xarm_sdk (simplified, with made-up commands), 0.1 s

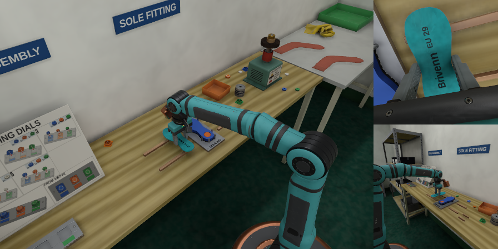R 678 -100 58, 0 0 -100, 29 96 0, 51. Camera 176 638 976, 39 -62 -68, -85 -53 -1
arm.set_servo_cartesian([678.0, -100.1, 58.1, -179.9, -0.1, 163.2])
arm.set_gripper_position(398)

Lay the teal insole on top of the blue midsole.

arm.set_servo_cartesian([665.2, -145.3, 98.0, -179.9, -0.2, 163.2])
arm.set_gripper_position(390)
